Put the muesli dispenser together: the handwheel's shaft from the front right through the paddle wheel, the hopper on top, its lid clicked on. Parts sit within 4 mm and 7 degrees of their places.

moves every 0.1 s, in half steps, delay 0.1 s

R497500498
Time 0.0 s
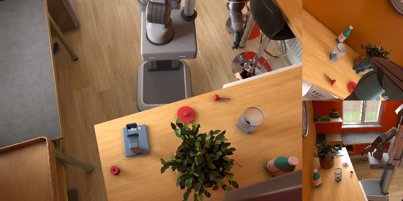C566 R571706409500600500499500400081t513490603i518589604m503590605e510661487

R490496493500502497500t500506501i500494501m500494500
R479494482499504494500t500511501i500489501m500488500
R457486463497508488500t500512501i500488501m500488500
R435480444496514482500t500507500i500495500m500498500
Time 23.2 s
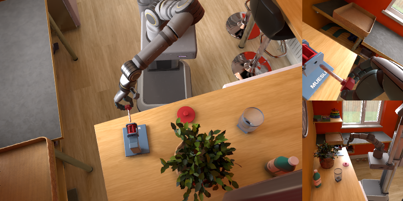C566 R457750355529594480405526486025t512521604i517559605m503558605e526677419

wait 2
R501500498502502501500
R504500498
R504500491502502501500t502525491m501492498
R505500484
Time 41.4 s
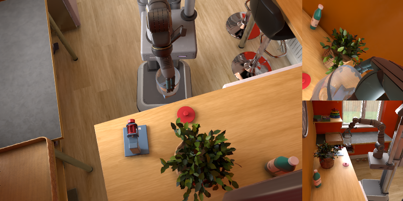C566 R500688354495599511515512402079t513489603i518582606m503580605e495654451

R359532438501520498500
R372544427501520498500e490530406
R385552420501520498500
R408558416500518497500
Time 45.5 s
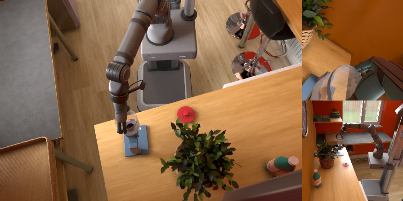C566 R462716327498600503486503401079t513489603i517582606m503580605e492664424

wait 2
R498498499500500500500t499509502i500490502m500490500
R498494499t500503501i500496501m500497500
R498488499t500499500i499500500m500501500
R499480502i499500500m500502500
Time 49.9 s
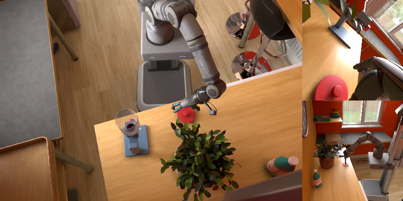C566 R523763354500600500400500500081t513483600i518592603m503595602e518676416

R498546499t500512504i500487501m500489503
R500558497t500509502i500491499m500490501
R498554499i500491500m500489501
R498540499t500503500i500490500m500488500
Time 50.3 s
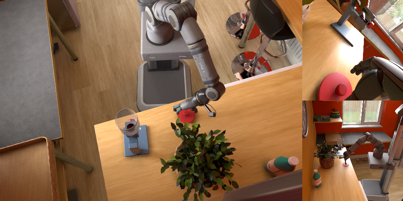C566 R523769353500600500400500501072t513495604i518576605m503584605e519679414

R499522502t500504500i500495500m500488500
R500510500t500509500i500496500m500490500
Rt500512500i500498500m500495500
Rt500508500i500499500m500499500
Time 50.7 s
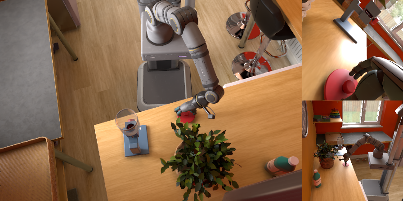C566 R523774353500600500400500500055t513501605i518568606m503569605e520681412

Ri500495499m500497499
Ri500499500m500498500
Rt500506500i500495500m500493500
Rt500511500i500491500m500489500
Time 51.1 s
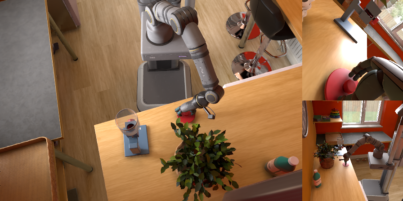C566 R523775353500600500400500500043t513509605i518564605m503566605e520682412

Rt500512500i500488500m500488500
Rt500511500i500488500m500488500
Rt500511500i500495500m500495500
Rt500503500m500499500
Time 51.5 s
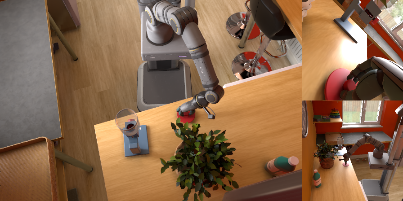C566 R523775353500600500400500500020t513520605i518553606m503553606e520682412

Rt501506498i500496498m500498498
R497500500t501511496i499492497m500496498
Rt501513496i499491497m501495498
Rt500509498i500494499m501497499
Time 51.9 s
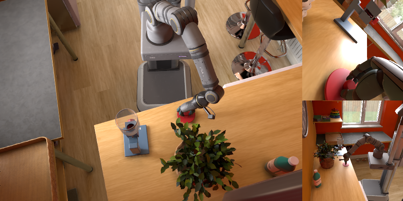C566 R523775353500600500400500500018t513522604i518552605m503553605e520681412

Rt500508498i500494498
hold
hold
R497490500
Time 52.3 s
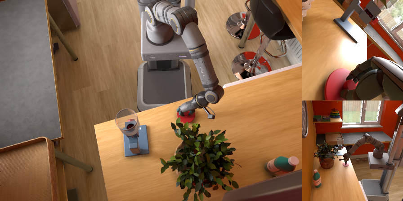C566 R523775353500600500400500501018t513521604i518551605m504553605e520681412

R498478503
R492454511500498500500
R487428520500494500500
R477400530500488500500
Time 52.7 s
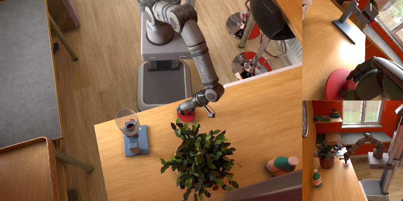C566 R522770354500600500400500500018t512521604i518551605m504553605e519679413

R467380541500484500500t501510498
R455368541500482500500t502511497m500496498
R444362538502482501500t502513497i499493498
R433364530502482501500
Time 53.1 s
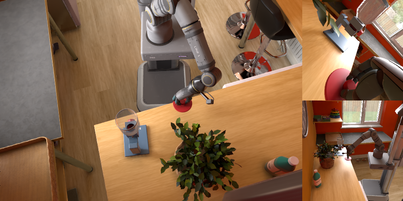C566 R517751360500600499400500491018t513522604i518551605m504553605e513667424

R423368523502482501500
R413372510502482501500i500492497m500495498
R406378500500482500500
R398384486500482500500
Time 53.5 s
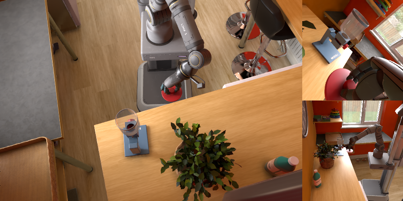C566 R505729363500600500402500481017t513522604i518552605m503553605e504657439

R392392477500482500500
R387400464502480501500
R384412451502480501500
R383424436500480500500
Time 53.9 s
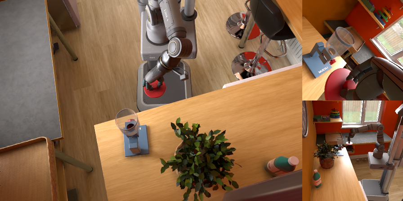C566 R487712359500600500405500470017t513522604i518551605m503553605e498655446

R384438421500480500500
R395458407499480502500
R409476397499482502500
R431496399499484502500
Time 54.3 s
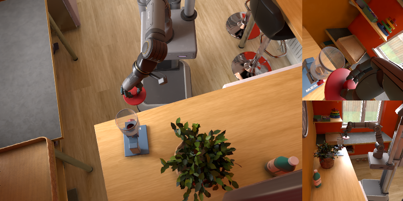C566 R469702346501600501408501460017t513522604i518551605m503553605e497656439

R453510405499486502500
R474520421499488502500
R491522438499490502500
R498520459t500510497i499494498m500496499
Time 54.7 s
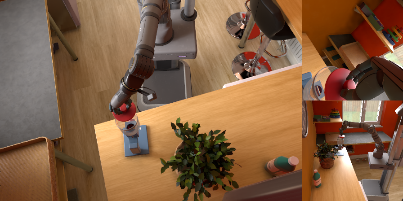C566 R462703332500600501412500453017t513522604i518551605m503553605e495663425

R500514473498496499500t500508498i499495499m500497499
hold
hold
hold
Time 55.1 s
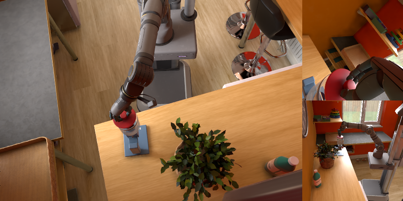C566 R462706327500600500413500451018t513522604i518552605m503553605e494667420

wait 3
R500500500497500500500
R501502498496500499500
R501506498
R500512500
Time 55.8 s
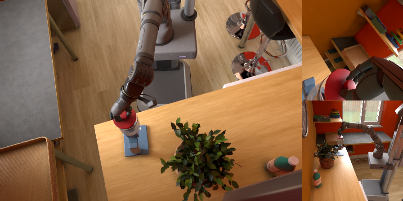C566 R462706327500600499413500451018t513522604i518552605m503553605e494667420

R500518500
R500522500
R498520499
R498520499
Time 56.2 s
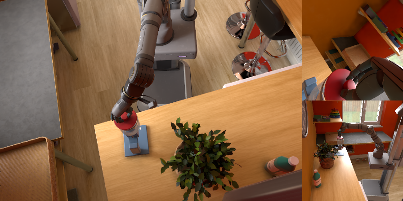C566 R462709327501600498413500451018t513522604i518552605m503553605e494666421

R497518500
R500516500
R498518499t499510497i500494498
R498522499t499512497i500493498
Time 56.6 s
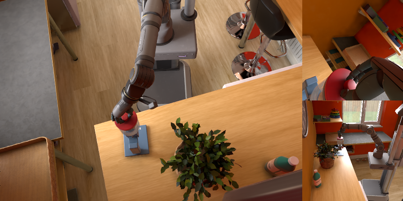C566 R462710327501600498413499451018t513521604i518552605m503552605e494666421

R498524499t499513497i500492497m501496499
R498526499
R497526498t501514497i499491497m500495499
hold
hold
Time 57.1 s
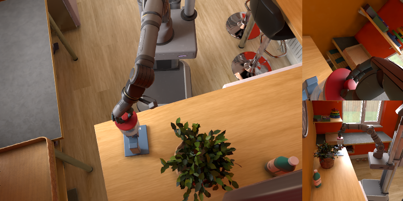C566 R462711327501600497413499451017t513522604i518551605m503552605e494666421

R497520498t500507499i500496499m500498500
R497512498t501500500i501500500m501500500
R498506499t500499500i500501500m500501500
R498500499t500498500i500502500m500502500
R498498499t500498500i500503500m500503500
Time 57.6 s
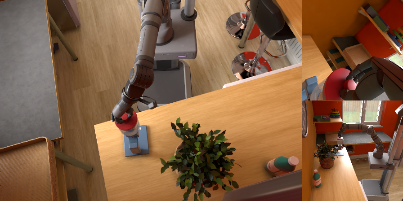C566 R462711327501600498413500451019t514520604i518552605m504553605e494666421

R498494499500500500500t500497500i500504500m500504500
R498490499t499491500i500513500m500511500
R497482500t499486500i500516500m500515500
R498470506t500483500i499519500m500518500
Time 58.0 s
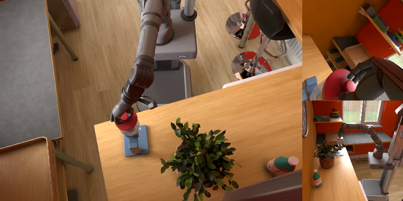C566 R462710327501600498413500451034t513514604i518561605m503561605e494666421

R496456512t500489500
R492446527t500496500m500507500
R487438540
R484438555
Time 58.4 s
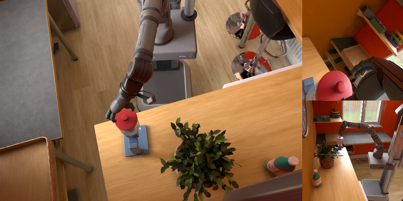C566 R461703329501600498413500451062t513502604i518576605m503576605e494665422

R481440558
R485450551
R490464537
R494480521
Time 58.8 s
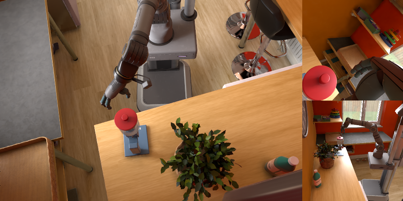C566 R459693338501600498413500451062t513502604i517576605m503576605e493660430

hold
hold
hold
hold
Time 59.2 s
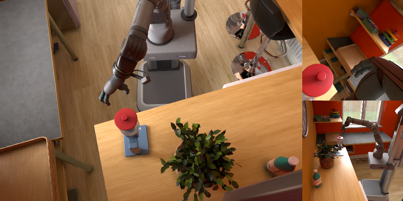C566 R458692340501600498413500451062t513502604i517576605m503576605e493659432

hold
hold
hold
hold
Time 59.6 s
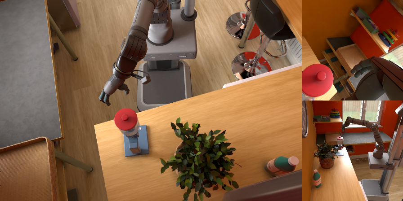C566 R458692340501600498413500451062t513502604i517576605m503576605e493659432

hold
hold
hold
hold
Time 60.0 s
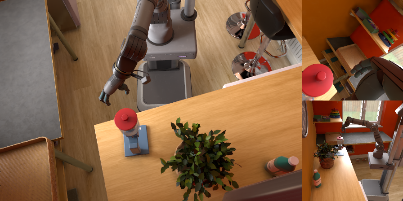C566 R458692340501600498413500451062t513502604i517576605m503576605e493659432

done
